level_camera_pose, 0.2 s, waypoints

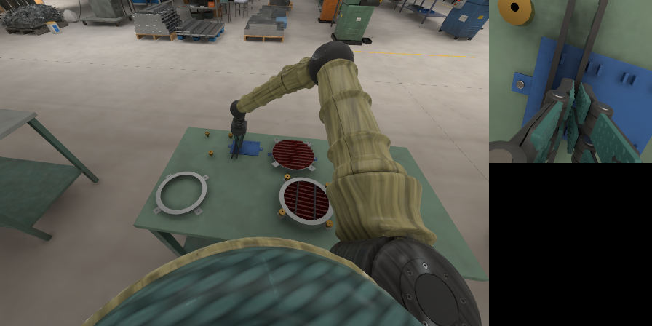R -30 741 800, 0 100 0, 99 0 -14, 6. Base. Camera 776, 0 76 65, 100 0 0
R493685450500600500599500486006 B500500500

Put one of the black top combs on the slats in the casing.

R493684450500600500599500486000
